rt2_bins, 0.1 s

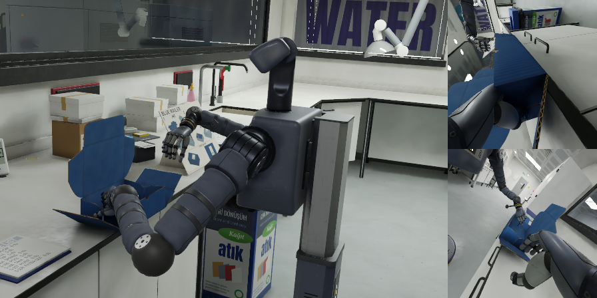R 520 -292 130, 0 38 -92, -1 92 38, 53, tips 16 13 124, 21 81 125, 4 81 125, -12 81 122, -27 84 109. L 549 159 42, 85 2 -53, -4 100 -3, 0, tips 16 -39 124, 17 -50 125, 6 -45 63, -10 -43 56, -22 -42 51. Base. Camera -349 1374 622, 37 -90 -23, -92 -39 6

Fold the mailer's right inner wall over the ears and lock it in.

0 131 130 108 128 128 128 114 128 128 128 128 128 128 128 128 128 128 128 128 128 128 128 128 128 128 128 128 128 253 128 128 128 128 128 128 128 128 128 128 128 128 128 128 128 128 128 128
